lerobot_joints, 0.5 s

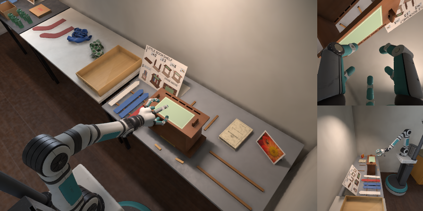R joints -13 3 136 28 -26 -20, 627 84 411, 90 0 -43, 43 0 90, 90, tips 0 -59 147, 47 -15 147, 29 40 147, -29 41 147, -49 -16 147. Torso joints 746. Base. Camera 172 -442 1365, 40 46 -79, 67 -73 -9
{"j1.pos": -13.4, "j2.pos": 3.3, "j3.pos": 136.3, "j4.pos": 28.2, "j5.pos": -26.0, "j6.pos": -19.8, "grip.pos": 57, "thumb_x.pos": 0.0, "thumb_y.pos": -58.9, "thumb_z.pos": 146.7, "index_x.pos": 47.1, "index_y.pos": -15.5, "index_z.pos": 146.9, "middle_x.pos": 29.0, "middle_y.pos": 40.0, "middle_z.pos": 146.9, "ring_x.pos": -29.4, "ring_y.pos": 40.6, "ring_z.pos": 147.1, "little_x.pos": -49.0, "little_y.pos": -15.9, "little_z.pos": 147.1, "t1.pos": 746.2, "forward.pos": 0.0, "left.pos": 0.0, "turn_left.pos": 0.0}

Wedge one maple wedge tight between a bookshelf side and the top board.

{"j1.pos": -13.5, "j2.pos": 3.0, "j3.pos": 136.6, "j4.pos": 28.2, "j5.pos": -26.0, "j6.pos": -19.9, "grip.pos": 32, "thumb_x.pos": 0.0, "thumb_y.pos": -39.4, "thumb_z.pos": 146.8, "index_x.pos": 26.4, "index_y.pos": -9.0, "index_z.pos": 147.0, "middle_x.pos": 16.0, "middle_y.pos": 23.1, "middle_z.pos": 147.0, "ring_x.pos": -16.3, "ring_y.pos": 22.2, "ring_z.pos": 147.1, "little_x.pos": -27.5, "little_y.pos": -9.5, "little_z.pos": 147.1, "t1.pos": 746.2, "forward.pos": 96.2, "left.pos": -0.6, "turn_left.pos": 0.0}
